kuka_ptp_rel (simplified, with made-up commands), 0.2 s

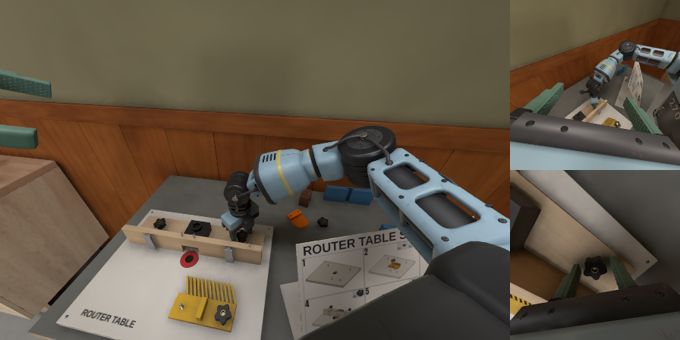R joints 102 22 -119 86 -84 63 40, 484 -124 54, 0 0 -100, 38 -93 0, 54. L joints 85 45 -26 112 -71 78 -17, 401 140 526, 25 -88 -40, -96 -17 -21, 110. Torso joints 512. Base. Camera 102 -30 594, 77 -28 -57, -34 -94 0

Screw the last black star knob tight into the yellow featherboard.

R: PTP_REL {A1 0.20, A2 0.06, A3 0.09, A4 0.14, A5 0.12, A6 0.18, A7 0.02}
